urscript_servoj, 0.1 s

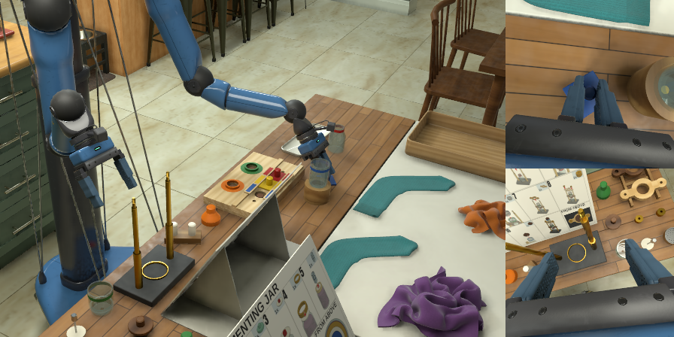R joints 40 -4 143 19 -106 159, 404 -395 275, 60 -8 -80, -13 -99 0, 94. L joints 15 17 69 15 -51 154, 659 324 33, 62 -5 -78, -8 -100 -1, 19. Torso joints 717. Base. Camera 1251 -1352 1133, -39 75 -53, 88 48 4
servoj([0.7003, -0.0634, 2.4954, 0.3397, -1.8447, 2.7666]) # right
rq_move(0) # right
servoj([0.2616, 0.2972, 1.2125, 0.2673, -0.8831, 2.6958]) # left
rq_move(204) # left
set_torso([0.717])
set_base([0.000, 0.000, 0.0000])

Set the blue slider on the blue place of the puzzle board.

servoj([0.2617, 0.2930, 1.2324, 0.2643, -0.8979, 2.7008]) # left
rq_move(220) # left
